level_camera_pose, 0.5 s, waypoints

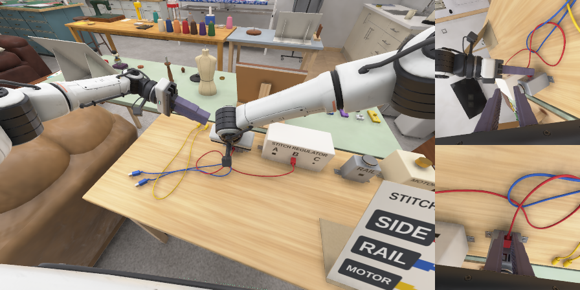R 66 462 399, 16 88 45, -95 0 32, 15. L -43 334 421, 89 37 -25, -28 90 33, 27. Base. Head 6 48. Camera 1347, 0 74 67, 100 0 0
R516615350516588545405500532015 L489583355589537475472590533027 B500500500 E500500

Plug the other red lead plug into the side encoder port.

R516615349516588545405500532030
